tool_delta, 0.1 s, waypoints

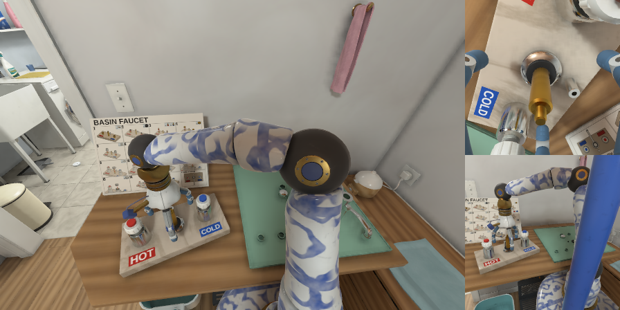R -186 484 306, -1 100 1, -34 -1 94, 124, tips 0 -70 147, 61 35 147, -60 35 147. Base. Camera 570, 0 62 78, 100 0 0

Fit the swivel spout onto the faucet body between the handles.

R500500484500500500490t500504500i494497500m507496500 B500500500
